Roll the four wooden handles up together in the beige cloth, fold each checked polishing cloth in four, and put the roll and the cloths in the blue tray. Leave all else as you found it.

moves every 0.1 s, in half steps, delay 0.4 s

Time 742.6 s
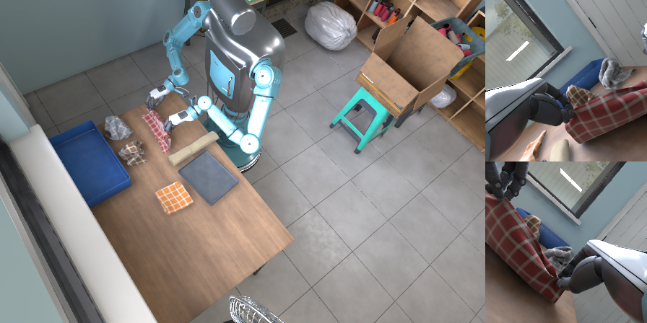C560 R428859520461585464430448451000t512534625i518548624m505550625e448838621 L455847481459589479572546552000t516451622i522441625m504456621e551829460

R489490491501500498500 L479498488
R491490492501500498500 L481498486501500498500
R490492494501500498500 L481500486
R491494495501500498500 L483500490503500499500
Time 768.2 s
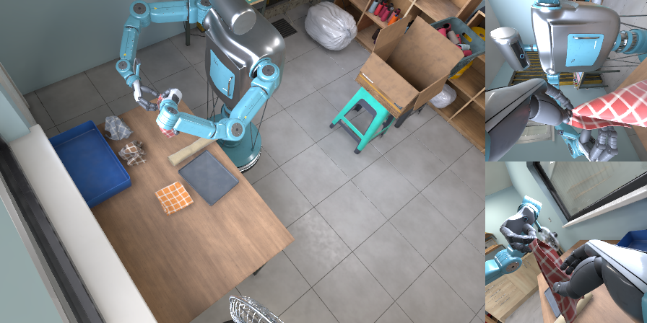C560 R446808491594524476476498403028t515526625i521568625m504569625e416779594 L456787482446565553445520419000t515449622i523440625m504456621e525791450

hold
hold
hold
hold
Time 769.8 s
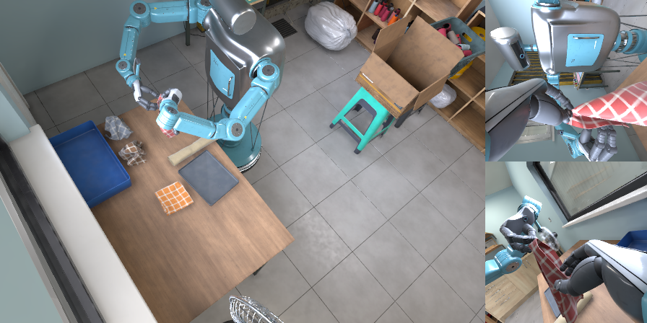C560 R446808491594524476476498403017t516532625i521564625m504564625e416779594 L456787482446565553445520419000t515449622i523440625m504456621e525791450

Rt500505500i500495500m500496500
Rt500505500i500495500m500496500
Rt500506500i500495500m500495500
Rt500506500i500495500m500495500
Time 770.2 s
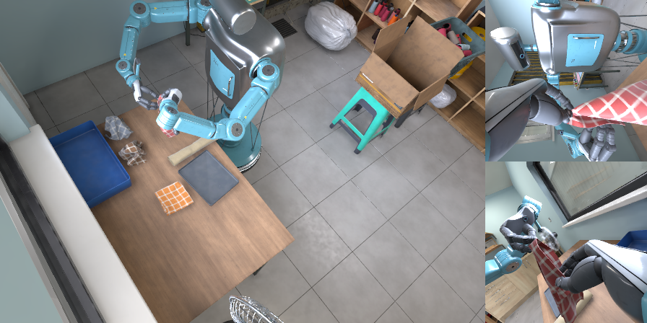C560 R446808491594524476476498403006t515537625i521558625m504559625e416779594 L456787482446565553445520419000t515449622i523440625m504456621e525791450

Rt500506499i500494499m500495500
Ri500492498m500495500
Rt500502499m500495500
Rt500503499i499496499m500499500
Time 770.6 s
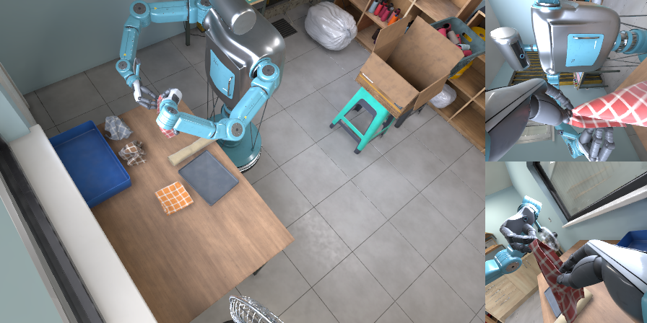C560 R446808491594524476476498403000t515542625i521555626m504554625e416779594 L456787482446565553445520419000t515449622i523440625m504456621e525791450

Rt501512496i498492497m500497498
Rt502520493i498488495m500495497
Rt503525490i498485493m500493496
hold
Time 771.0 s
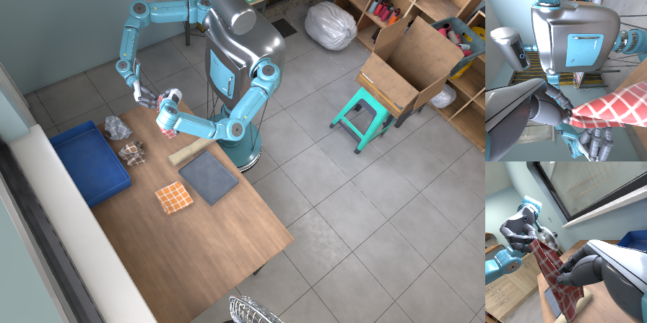C560 R446808491594524476476498403000t515540626i522552626m504550626e416779594 L456787482446565553445520419000t515449622i523440625m504456621e525791450

hold
hold
hold
hold
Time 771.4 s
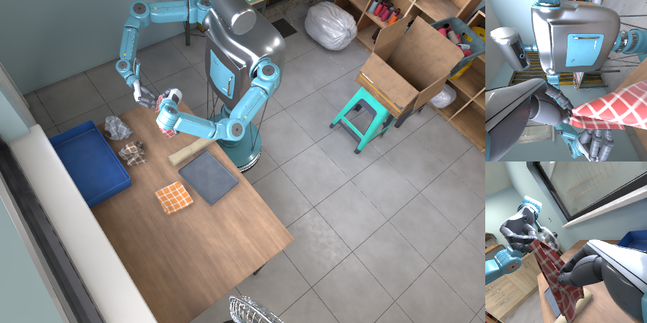C560 R446808491594524476476498403000t513543625i516552625m503550625e416779594 L456787482446565553445520419000t515449622i523440625m504456621e525791450

hold
hold
hold
hold
R498494503499506506500
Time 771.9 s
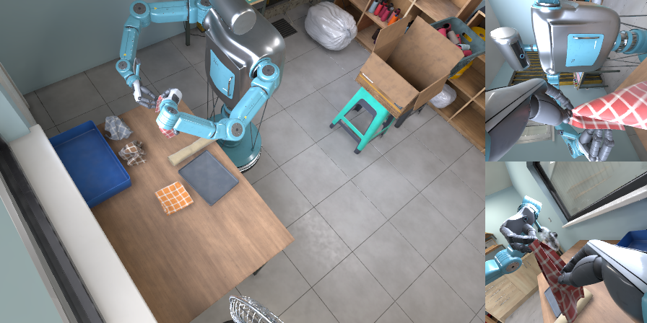C560 R446808491594524476476498403000t513543625i517552625m503550625e416779594 L456787482446565553445520419000t515449622i523440625m504456621e525791450

R495484509499512513500
R493478512499514518500
R492476514498516522500
R491472515498518527500
R490468517498520527500
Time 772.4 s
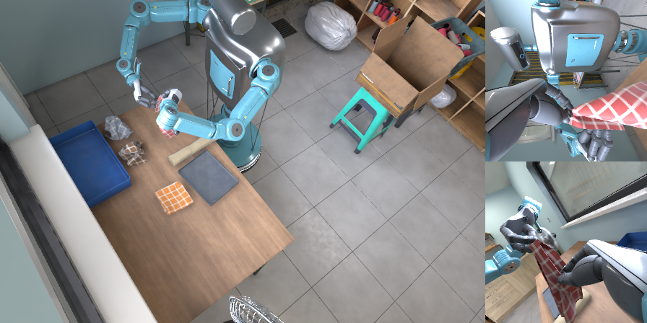C560 R446807492592529472472496404000t513543625i517552625m503550625e416776597 L456787482446565553445520419000t515449622i523440625m504456621e525791450

R490468517497522528500
R490470517499520529500
R491472515500518528500
R493474512498518522500
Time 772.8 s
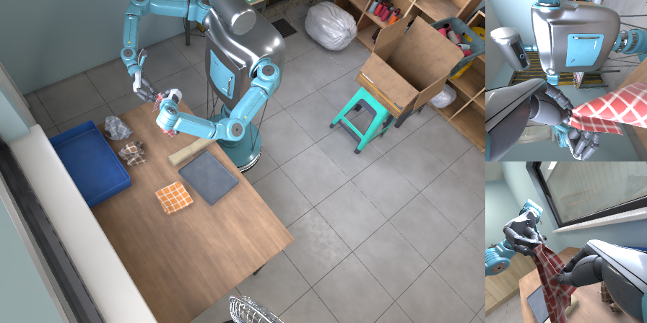C560 R443801494581544460461488409000t513543625i517552625m503550625e415767605 L456787482446565553445520419000t515449622i523440625m504456621e525791450

R494478510498516520500
R495482509500512516500
R497490505501506510500
hold
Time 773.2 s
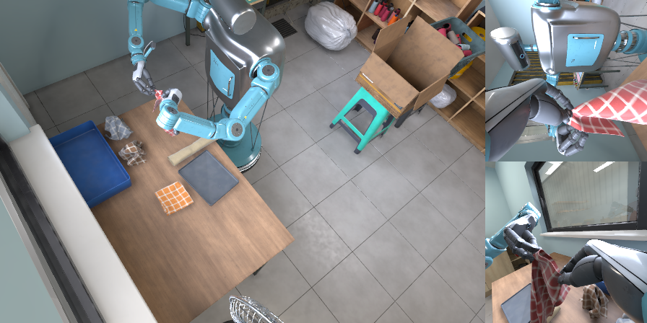C560 R441796497564557448451478416000t513543625i517552625m503550625e418756612 L456787482446565553445520419000t515449622i523440625m504456621e525791450

Rm501494497
hold
hold
hold
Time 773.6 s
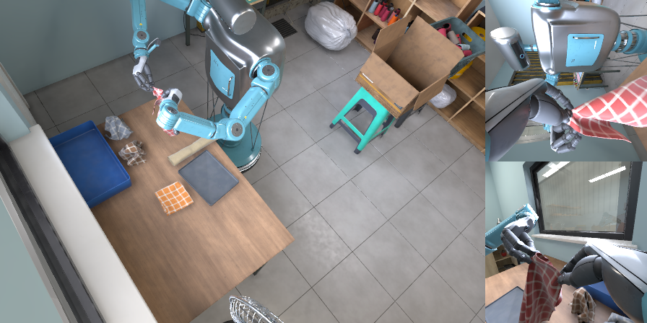C560 R440794498556562445448474419000t513542625i517551625m503550625e419751613 L456787482446565553445520419000t515449622i523440625m504456621e525791450

hold
hold
hold
hold
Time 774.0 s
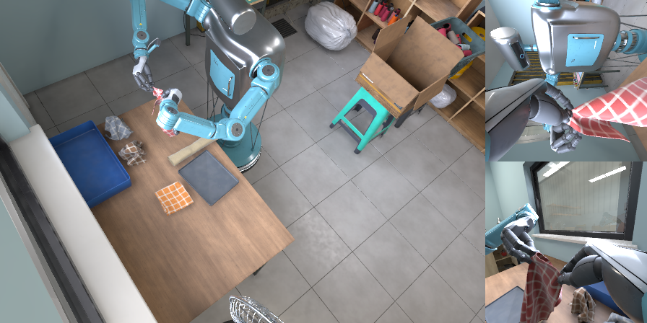C560 R440794498556562445448474418000t513542625i517551625m503550625e419751613 L456787482446565553445520419000t515449622i523440625m504456621e525791450

hold
L502496497
L506494494t502490495i498511496m500497501
L509490494t501508501i498501499m500489503
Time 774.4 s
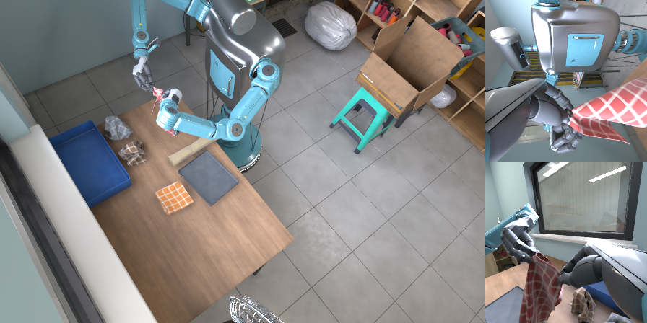C560 R440794498556562445448474418000t513542625i517551625m503550625e419751613 L456787482446565553445520419000t515449622i523440625m504456621e525791450

L510490492t501520502i499492500m499477504
L509488489t500526503i499490501m499480504
L509488489t499524502i500491501m500485502
L507490492t499512500i500496500m501492500
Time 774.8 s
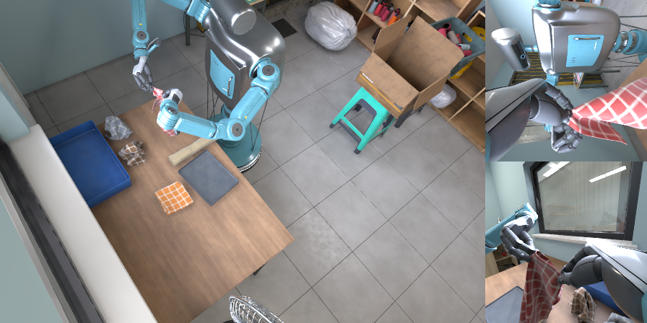C560 R440794498556562445448474418000t513542625i517551625m503550625e419751613 L457786481446566553445520419000t515450622i522439625m504454621e526790450

L506494494t500504500
L504496498
hold
hold
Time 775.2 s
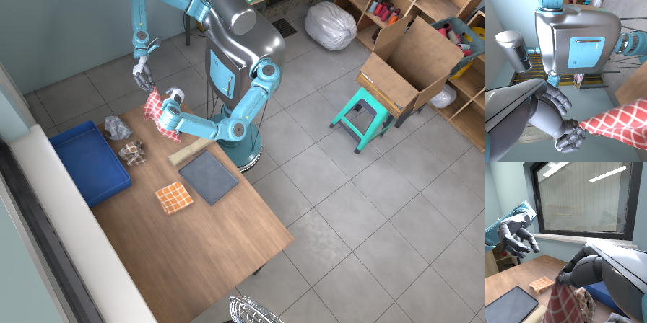C560 R440794498556562445448474418000t513542625i517551625m503550625e419751613 L459784479446565553445520419031t515477624i521430626m504432625e527789449

hold
hold
R499496502501502503500 L502500497504494498500
R499494502500504504500 L505502496506486494500e524508487
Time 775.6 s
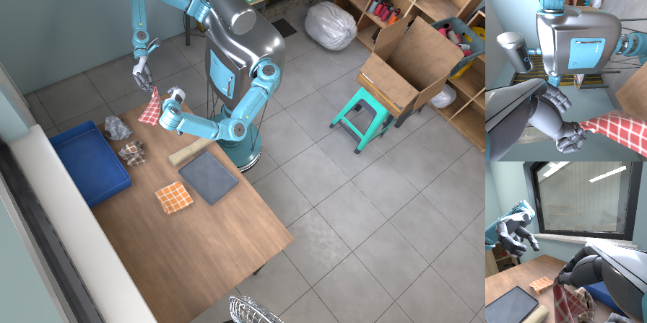C560 R440794498556562445448474418000t513542625i517551625m503550625e419751613 L459783478446565553445520419033t515477624i521430625m504429625e527789449

R499492502499504506500 L508502495506482494500
R499492502500504507500 L506502494506482494500
R498492503500506507500e504490505 L506500494508482495500
R499492502500506507500e502494504 L506502494508482495500
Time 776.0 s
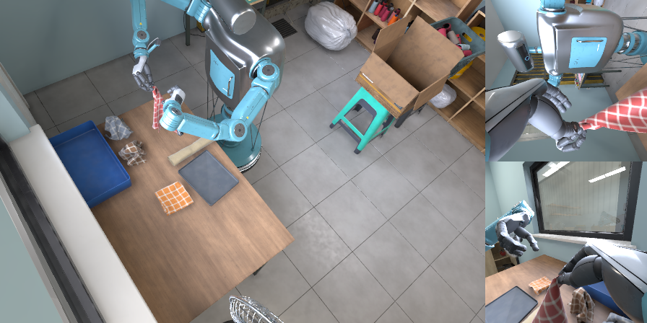C560 R439793499554563444447473419000t513542625i517551625m503550625e420750614 L460783478445565552450523417033t515477624i521430625m504429625e529790448

R498494503500504507500e504490505 L506504494507480492500
R499494502500504507500 L504504493507480492500
R499492502500506507500 L505504491509480494500
R499490502500506507500 L507504492509480494500
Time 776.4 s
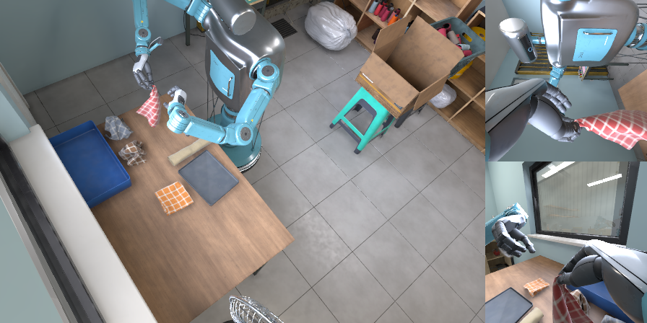C560 R439791499549565442446470421000t513542625i517551625m503550625e421748614 L461783477441565547462529412033t515477624i521430625m504429625e535792445

R498492503500504507500 L506506494507478492500
R498492503499506509500 L506506494507476492500
R498492503499506509500 L506506494509476494500
R498492503499506509500 L506508494510476492500
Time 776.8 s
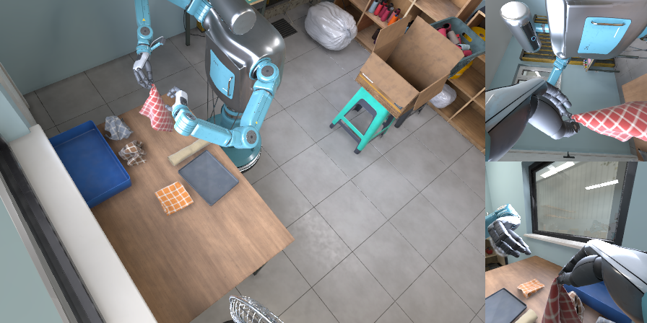C560 R438790499543568440445468423000t513542625i517551625m503550625e422744615 L462784475438566541478536409033t515477624i521430625m504429625e542795444

R499492502499506509500 L504508493510474492500
R499490502499508509500e505490503 L504510493510474492500
R498490503501508510500e506490501 L506510494510474492500
R498492503501506510500e506490501 L506510494511472490500
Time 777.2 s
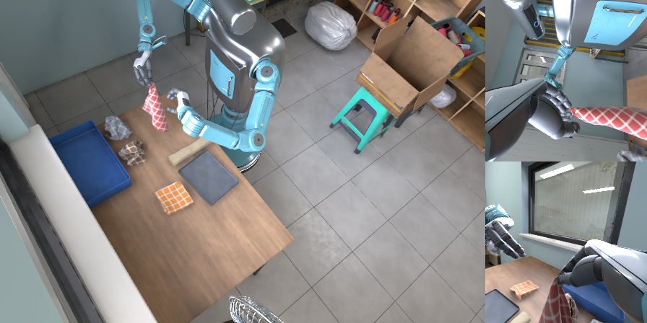C560 R438788500536570438444464426000t513542625i517551625m503550625e423742615 L463786473435568534497542409033t515477624i521430625m504429625e550798442

R498492503499506509500 L504512493511470490500
R499492502498508511500 L502514492511470490500
R499492502500508512500 L504514493511470490500e544488496
R499492502500508512500e503494499 L503514495511468490500
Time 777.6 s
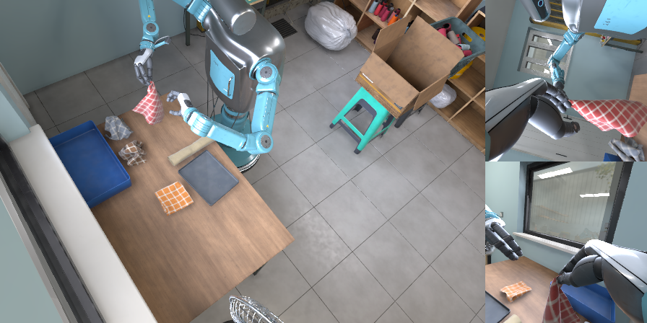C560 R437786501528572437443460429000t513542625i517551625m503550625e425740616 L464788472434570525518548414033t515477624i521430625m504429625e559799442

R498492503500508512500 L503514495511468490500
R498492503500510512500e498500499 L501516494512468488500
R498492503500510512500e499500497 L501516494514470488500
R499494502500508512500e500500496 L501516494518474490500
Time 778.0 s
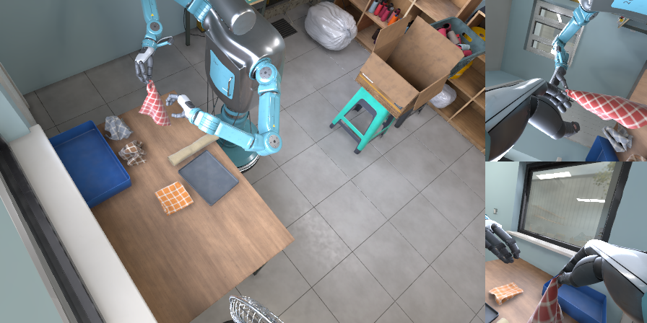C560 R436785501518574435442455432000t513542625i517551625m503550625e426738616 L464791470434574516541552425033t515477624i521430625m504429625e568797441

R497494501500508512500 L500518493525482489500
R497494501501510510500 L499522490532488486500
R499494502501510510500 L497526489535492488500
R499494502500510512500 L497528489537494490500
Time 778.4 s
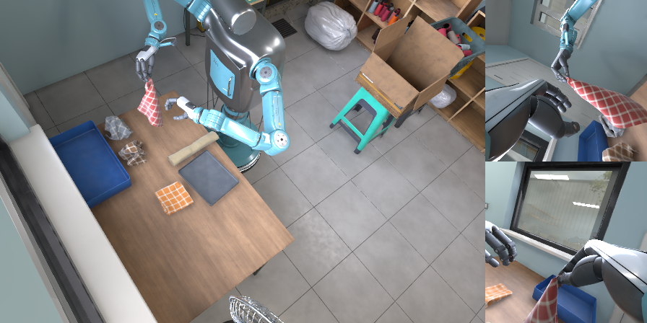C560 R435783502507575434442449436000t513542625i517551625m503550625e426738615 L465795468438578510560555442033t515477624i521430625m504429625e574795441

R497494501498510511500 L497530489537494490500
R497494501499510509500 L497532489535494488500
R499494502501508510500 L497534489535494488500
R499494502501508510500e500498488 L497534489534494490500
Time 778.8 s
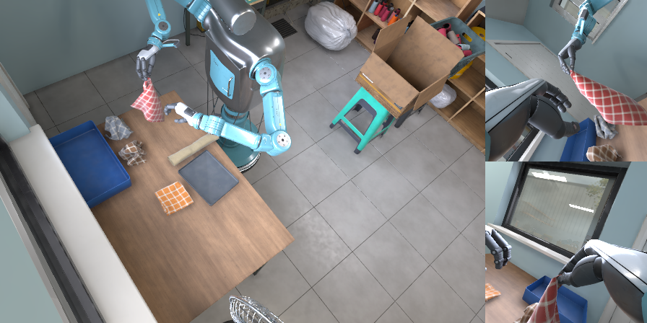C560 R434782502496575434442445440000t513542625i517551625m503550625e427736613 L465800467444579526569561462033t515477624i521430625m504429625e575798442

R497496501499510509500 L496534491534494490500
R497498501499510509500e498504485 L495532492534494490500
R500500500501508510500 L496532491532494489500
R500500500501508510500 L495530492531494491500
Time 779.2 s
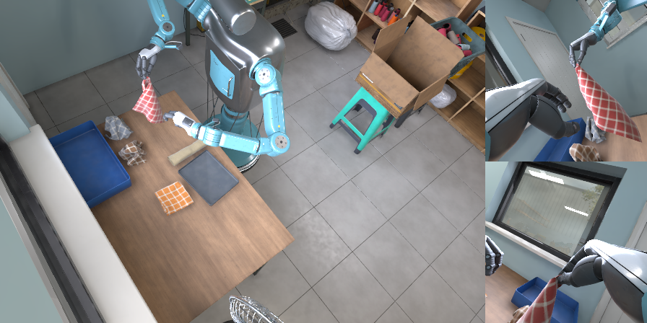C560 R434781502487575435442441444000t513542625i517551625m503550625e428734610 L464807465449574544575563481033t515477624i521430625m504429625e575802443

R499498502499508509500 L496526495531492491500
R499498502500508507500 L496526495529490492500
R500500500501508505500 L496524495529490492500
R500500500501506505500 L495524497527490493500e503510507
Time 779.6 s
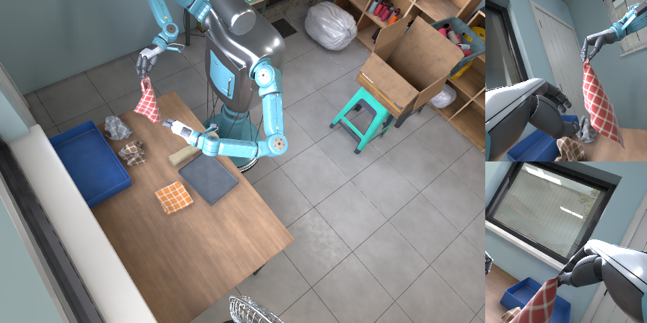C560 R433780502477573436443437448000t513542625i517551625m503550625e428734607 L463814464452565559580559500033t515477624i521430625m504429625e575808445

R500500500501506505500 L495522497526490492500
R499498502501506505500 L497522498523490493500
R500500500500506504500 L496520500523490493500
R500500500500506504500 L496520500523492493500
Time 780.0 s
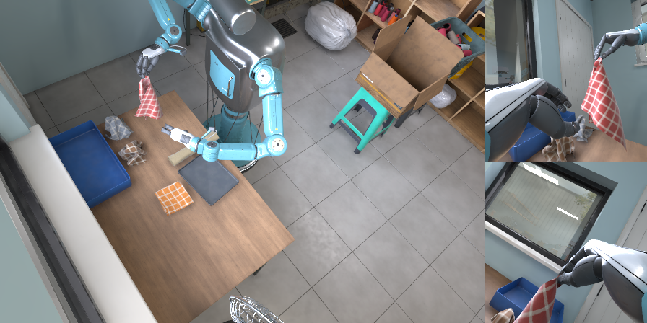C560 R433780503470572438443434451000t513542625i517551625m503550625e429732604 L462818463451554569583552518033t515477624i521430625m504429625e575811447

R500500500501506503500 L495518501523492493500
R500498500502504504500 L495518501522492495500
R500498500501504505500 L495516501521492496500
R499500502500504504500 L496516500519492495500
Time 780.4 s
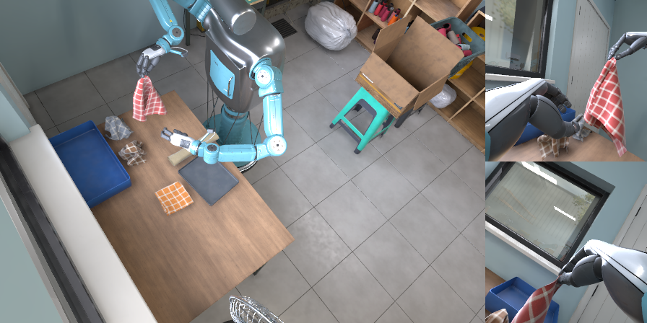C560 R432780503465571439443432453000t513542625i517551625m503550625e430731601 L461822463449544574584543533033t515477624i521430625m504429625e576813448

R500502500501504503500 L496516500520492494500
R500500500501506503500 L495516501520492494500e500518512
R500500500501506503500 L493514503518492494500
R500500500501504503500 L493514503516492496500
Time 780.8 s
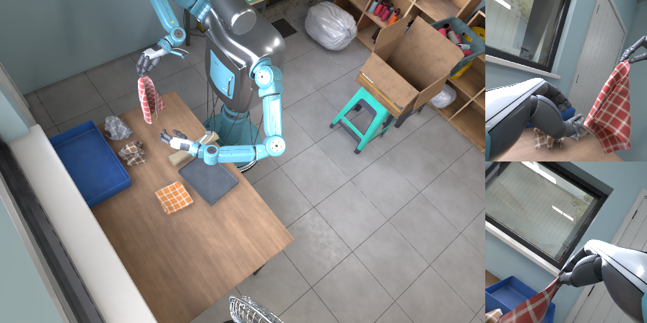C560 R432780503461571441444431454000t513542625i517551625m503550625e431731599 L460826463446534577583534544033t515477624i521430625m504429625e576817450

R500500500501504503500 L495514501516494496500
R500500500500504504500 L496512502516494496500
L498508503511496497500
R500500500 L499504502
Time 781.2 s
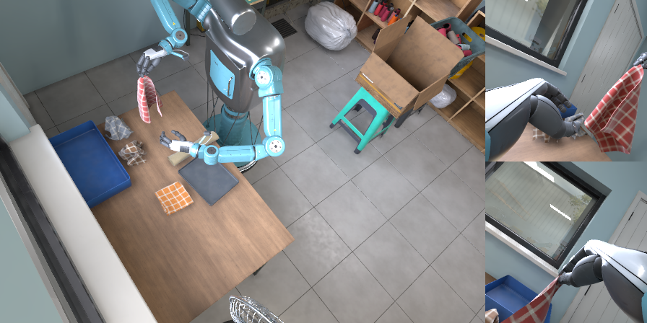C560 R432780503458570443444430456000t513542625i517551625m503550625e432730597 L459829464443526578582523552033t515477624i521430625m504429625e576820452

hold
hold
hold
hold
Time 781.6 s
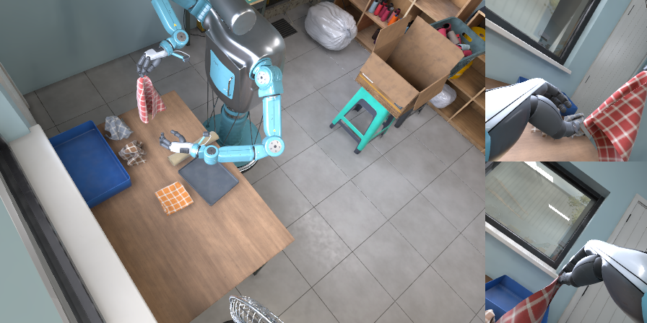C560 R432780503455569443444429457000t513542625i517551625m503550625e433730595 L458830464441520578581517556033t515477624i521430625m504429625e576821453

hold
hold
hold
hold
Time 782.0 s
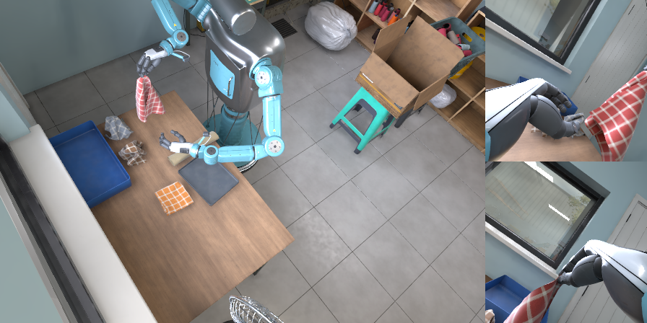C560 R432780503455569443444429457000t513542625i517551625m503550625e433730595 L458830464441520578581517556033t515477624i521430625m504429625e576821453

hold
hold
hold
hold
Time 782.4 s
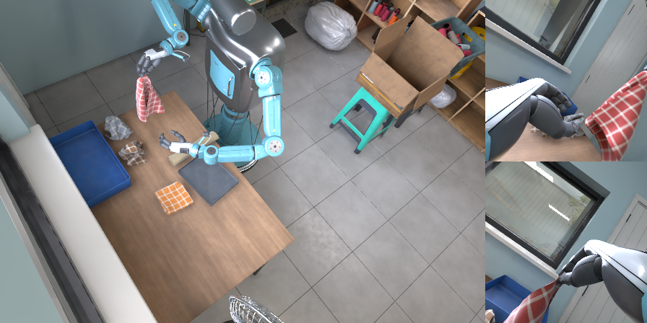C560 R432780503455569443444429457000t513542625i517551625m503550625e433730595 L458830464441520578581518556033t515477624i521430625m504429625e576821453

hold
hold
hold
hold
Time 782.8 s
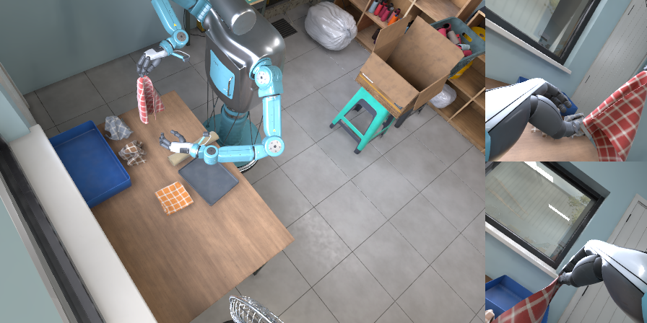C560 R432780503455569443444429457000t513542625i517551625m503550625e433730595 L458830464441520578581518556033t515477624i521430625m504429625e576821453

hold
hold
hold
hold
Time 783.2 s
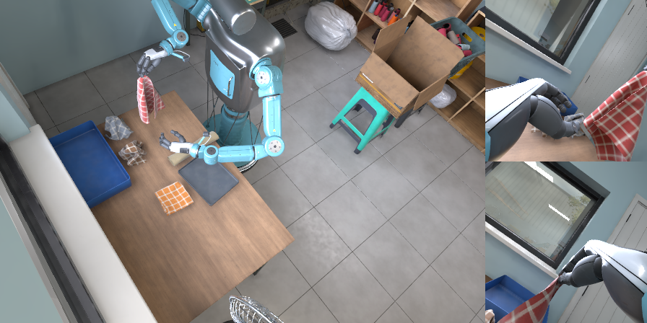C560 R432780503455569443444429457000t513542625i517551625m503550625e433730595 L458830464441520578581518556033t515477624i521430625m504429625e576821453

hold
hold
hold
hold
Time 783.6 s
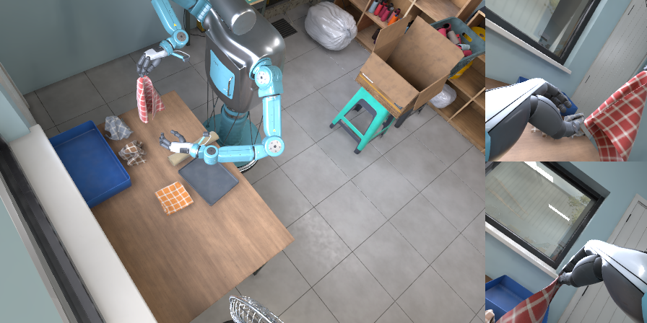C560 R432780503455569443444429457000t513542625i517551625m503550625e433730595 L458830464441520578581518556033t515477624i521430625m504429625e576821453

hold
hold
hold
hold
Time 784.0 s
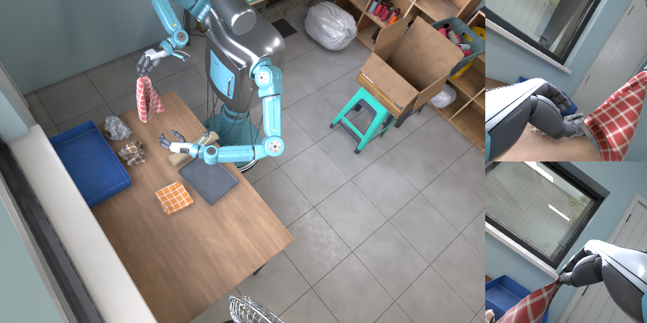C560 R432780503455569443444429457000t513542625i517551625m503550625e433730595 L458830464441520578581518556033t515477624i521430625m504429625e576821453

hold
hold
hold
hold
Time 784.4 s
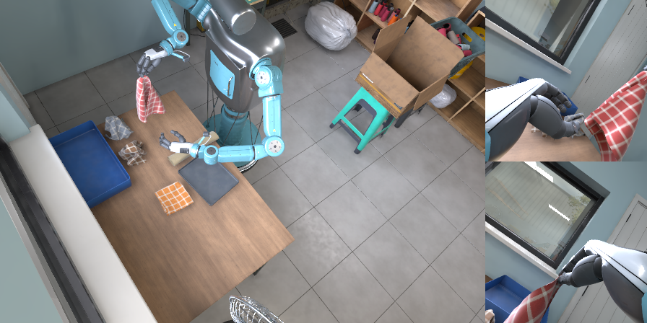C560 R432780503455569443444429457000t513542625i517551625m503550625e433730595 L458830464441520578581518556033t515477624i521430625m504429625e576821453

hold
hold
hold
hold
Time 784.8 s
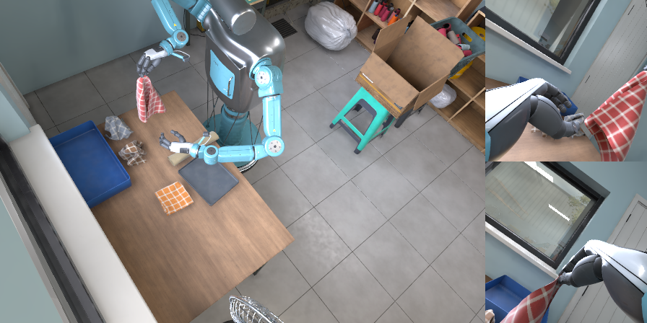C560 R432780503455569443444429457000t513542625i517551625m503550625e433730595 L458830464441520578581518556033t515477624i521430625m504429625e576821453

hold
hold
hold
hold
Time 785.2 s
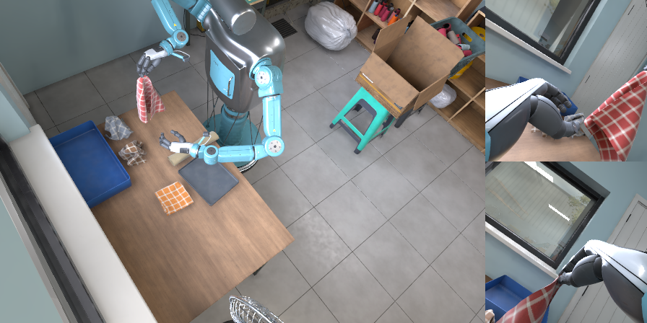C560 R432780503455569443444429457000t513542625i517551625m503550625e433730595 L458830464441520578581518556033t515477624i521430625m504429625e576821453

hold
hold
hold
hold
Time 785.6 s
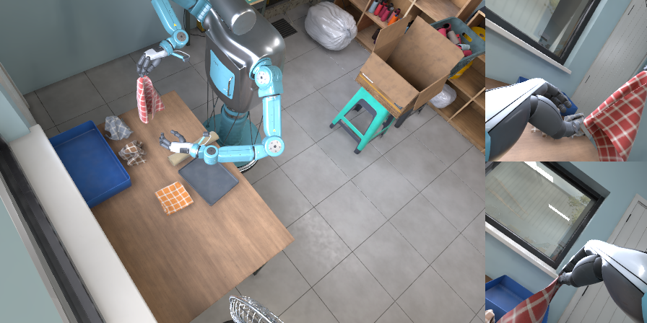C560 R432780503455569443444429457000t513542625i517551625m503550625e433730595 L458830464441520578581518556033t515477624i521430625m504429625e576821453

hold
hold
hold
hold
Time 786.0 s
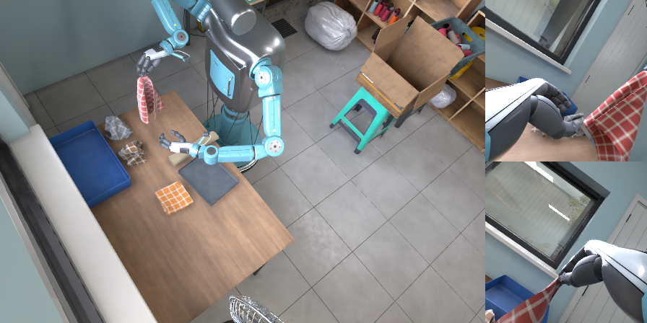C560 R432780503455569443444429457000t513542625i517551625m503550625e433730595 L458830464441520578581518556033t515477624i521430625m504429625e576821453

hold
hold
hold
hold
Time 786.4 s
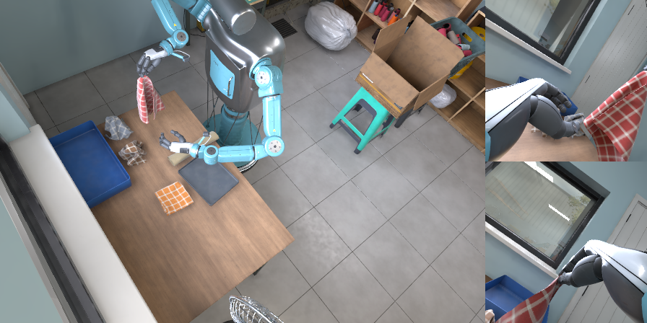C560 R432780503455569443444429457000t513542625i517551625m503550625e433730595 L458830464441520578581518556033t515477624i521430625m504429625e576821453

hold
hold
hold
hold
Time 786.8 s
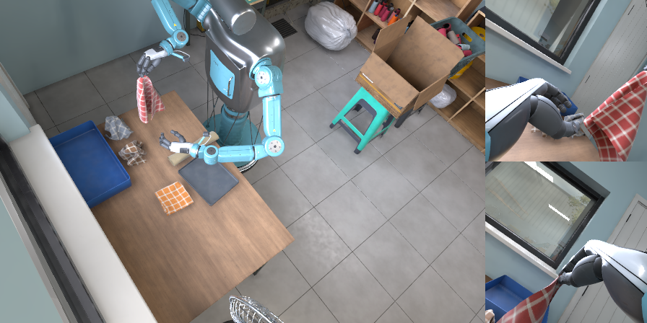C560 R432780503455569443444429457000t513542625i517551625m503550625e433730595 L458830464441520578581518556033t515477624i521430625m504429625e576821453

hold
hold
hold
hold
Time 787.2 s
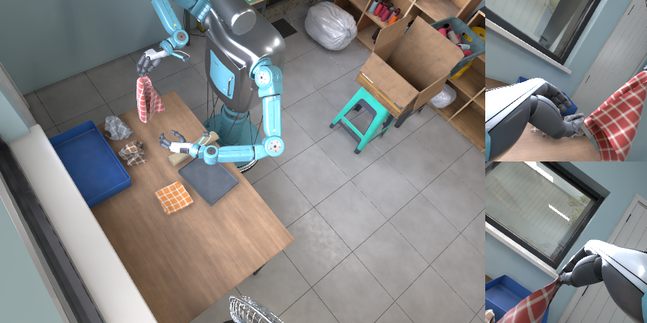C560 R432780503455569443444429457000t513542625i517551625m503550625e433730595 L458830464441520578581518556033t515477624i521430625m504429625e576821453

hold
hold
hold
hold
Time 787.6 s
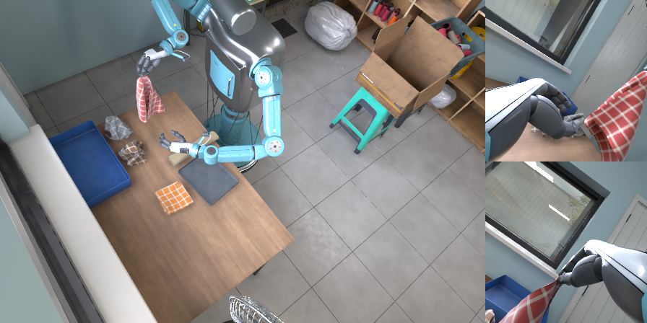C560 R432780503455569443444429457000t513542625i517551625m503550625e433730595 L458830464441520578581518556033t515477624i521430625m504429625e576821453

R500500500500492500500 L497498505500502496500t500499500
R497500501500484500500e491502530 L493496512501504494500t500495500i500502500m500501500
R496500502501480498500 L490494517502506492500t500499500i500501500
R498500503500478500500 L491494518502506489500t500497500i500502500
R499500502500474500500e473532552 L491494518503506488500t500501500i500500501
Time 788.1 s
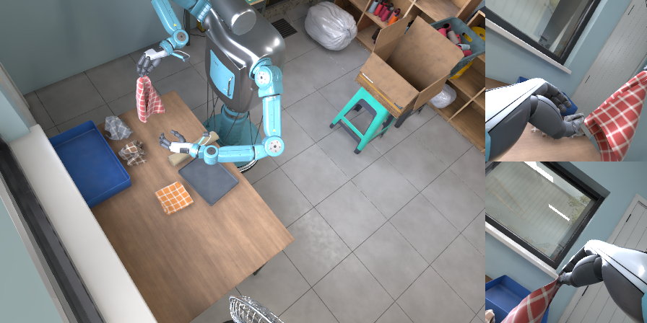C560 R432780503456569443445429457000t513542625i517551625m503550625e432730596 L458830464441521578581517556033t515477624i521430625m504429625e576820453

R497500501500472500500e466548556 L489492522503508488500i500500501
R495500501500468500500 L487492525501510487500
R496500502500466500500 L487492525502510485500i500500499
R496500502498466499500 L487492525502510485500
